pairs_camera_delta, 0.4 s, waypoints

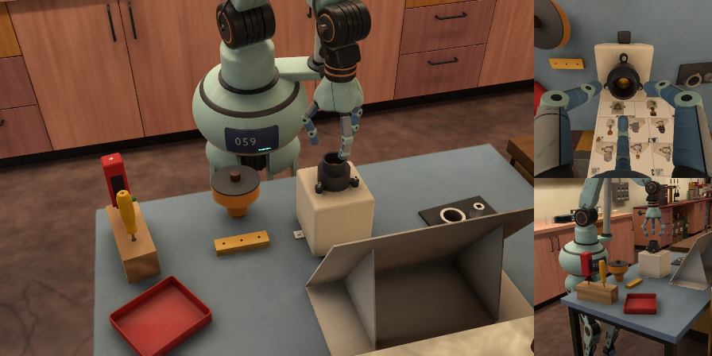R 140 -74 1140, 2 79 61, 96 16 -23, 67, tips 0 -42 146, 36 21 146, -36 21 146. Base. Camera 886, -3 -79 -61

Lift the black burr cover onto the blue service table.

position x=+2 y=+36 z=+28 rotation rx=-0.1 ry=+0.2 rz=-0.2 grip=+1 thumb thumb_x=+0 thumb_y=+0 thumb_z=+0 index index_x=+0 index_y=+0 index_z=+0 middle middle_x=+0 middle_y=+0 middle_z=+0 | base forward=+0 left=+0 turn_left=+0.0
